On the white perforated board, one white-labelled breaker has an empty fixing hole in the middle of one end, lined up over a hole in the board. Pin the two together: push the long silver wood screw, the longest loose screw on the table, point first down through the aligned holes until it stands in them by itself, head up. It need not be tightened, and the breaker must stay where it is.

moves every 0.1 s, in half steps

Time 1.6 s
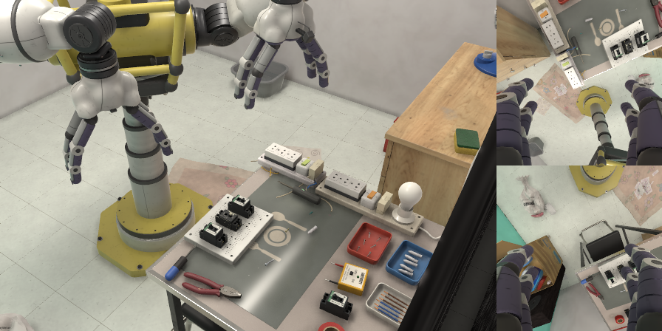C539 R417681484500600500589500546202t529383735i529616735m471616735r471384735e304612514 L523659532500600500411500454202t529617735i529383735m471383735r471617735e579598633

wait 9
R497500500 L500500497t500499500i500501500m500501500r500499500
R480496502 L498504486500504500500t500488500i500512500m500512500r500488500e504512482
R460490502 L495506474500508500500r500488500e504520465
R438484502 L492510458500512500500t500490500i500511500m500511500r500489500e497514455
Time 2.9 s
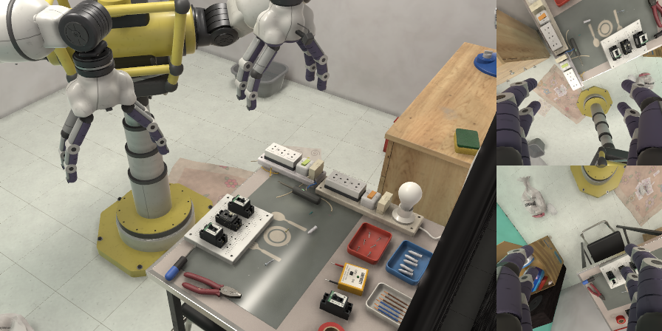C539 R413681485500600500589500546202t529383735i529616735m471616735r471384735e300611515 L523660529500600500410500456187t529606735i529394735m471394735r471606735e579600629

R422480503 L491512447500514500500t500494500i500511500m500511500r500489500e486502453
R412478505 L490514441500516500500t500495500i500511500m500511500r500489500e478496450
R409478506 L491516437500516500500t500495500i500511500m500511500r500489500e477496449
R418478505 L490516434498516499500t500493500i500511500m500511500r500489500e477496449
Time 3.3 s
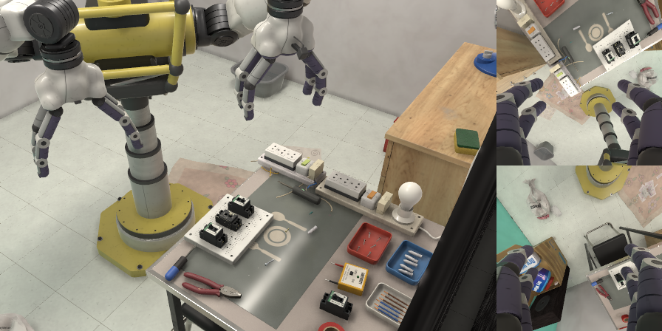C539 R396676486501600499589500546202t529383735i529616735m471616735r471384735e283610517 L521663517499600501406500467166t529599735i529407735m471407735r471593735e575600619

R431482504 L489514433498518499500t500492500i500511500m500511500r500489500e475496448
R449488503 L489516433497518498500t500492500i500511500m500511500r500489500
R466492501 L489518433496518499500t500491500i500511500m500511500r500489500
R483496502 L489516436496516499500t500491500i500511500m500511500r500489500
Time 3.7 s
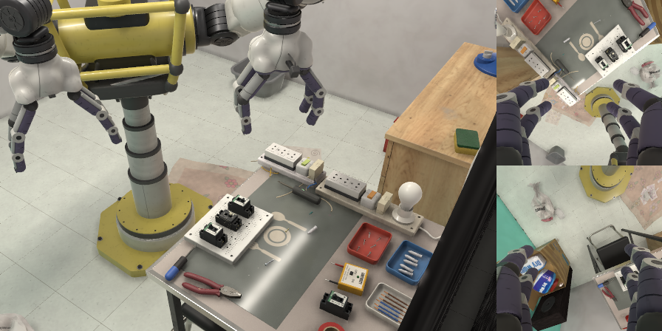C539 R385673487501600499589499546202t529383735i529616735m471616735r471384735e272610519 L518666503500600501402500480142t529588735i529421735m471421735r471579735e570600607

L492514435497516500500t500491500i500511500m500511500r500489500
L490514434497518500500t500491500i500512500m500512500r500488500e470502451
L490516434496518499500t500490500i500512500m500512500r500488500e468502453
L489514433496518499500t500490500i500512500m500512500r500488500e468504453
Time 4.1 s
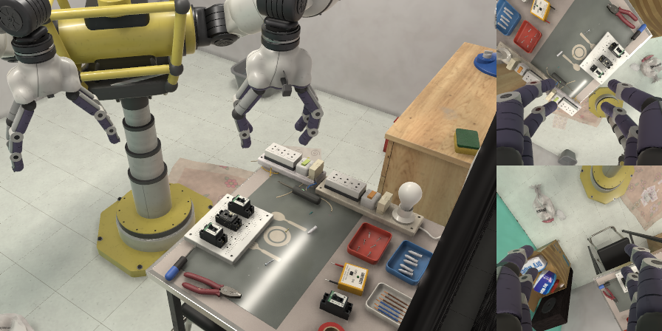C539 R384673487500600500589500546202t529383735i529616735m471616735r471384735e273610519 L516669489499600502400499493115t529575735i529435735m471435735r471565735e563601595

L489516433497516498500t500491500i500512500m500512500r500488500
L490516434497516498500t500489500i500512500m500512500r500488500
R498502499 L489516436496516499500t500489500i500512493m500512493r500488493
L489514436496518499500t500488500i500512485m500512485r500488485
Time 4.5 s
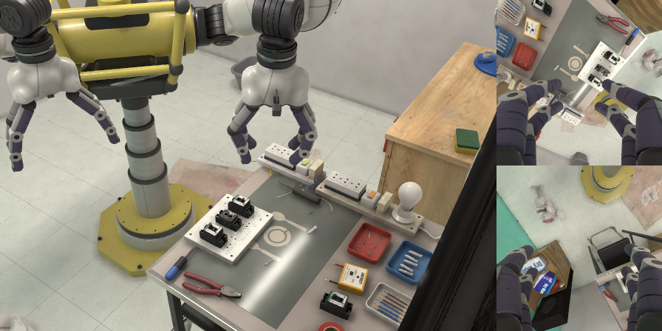C539 R384673487500600500589500546202t529383735i529616735m471616735r471384735e273610519 L514672476499600502400499505085t529561735i529451733m471451733r471549733e556604584

R500500500 L489516433496518499500t500488500i500513478m500513478r500487478
L490518431496518499500t500488492i500511483m500511483r500489483e458512452
L490518434496518499500t500487484i500510491m500510491r500490491
L490520434497518498500t500489481i500509498m500509498r500491498
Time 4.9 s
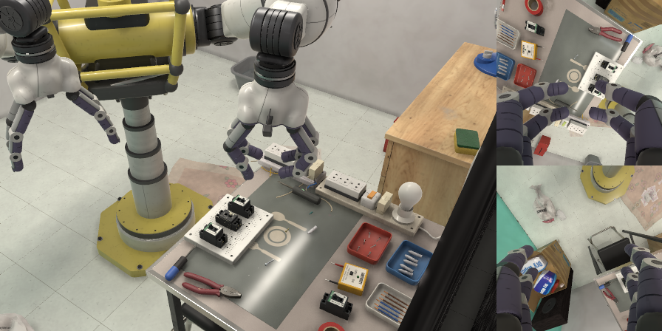C539 R384673487500600500589500546202t529383735i529616735m471616735r471384735e273610519 L512676462499600502402499519052t529544726i529467711m471467711r471533711e546608572

L489522433497516498500t500488485i500505500m500505500r500495500
L489526436497516498500t500491491i500505500m500505500r500495500
L491528440497518498500t500493496
L493532441497518498500t500493499
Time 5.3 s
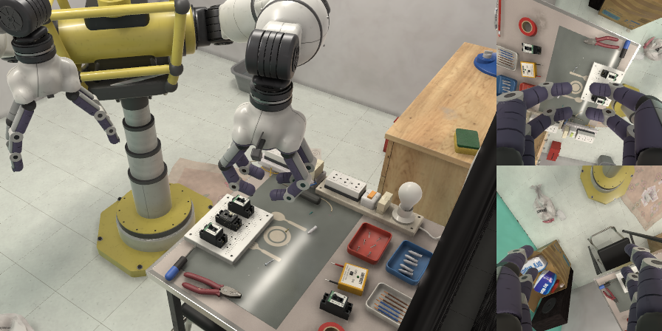C539 R384673487500600500589500546202t529383735i529616735m471616735r471384735e273610519 L509681449499600502405498531032t529531711i529474711m471474711r471526711e535614561

L491538443496516499500t500497499i500501499m500501499r500499499
L492544448494516498500t500495498i500506497m500506497r500494497
L493550457495518496500t500499499i500502499m500502499r500498499
L496558469497518498500t500497499i500505498m500505498r500495498
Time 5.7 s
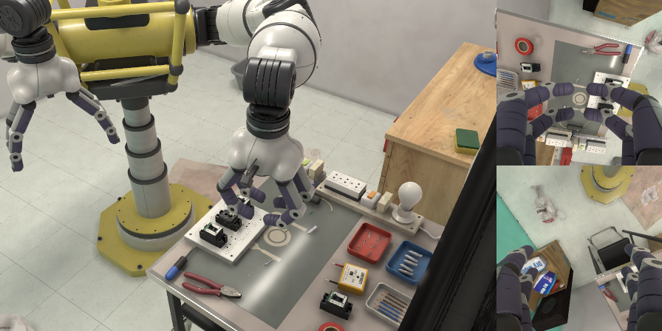C539 R384673487500600500589500546202t529383735i529616735m471616735r471384735e273610519 L508690438499600501410499543022t529525709i529478709m471478709r471522709e527622552

L496564479497518498500t500500501i500497502m500497502r500503502e502522491
L502566491497516498500
L501564498497516500500
L502568501497518500500
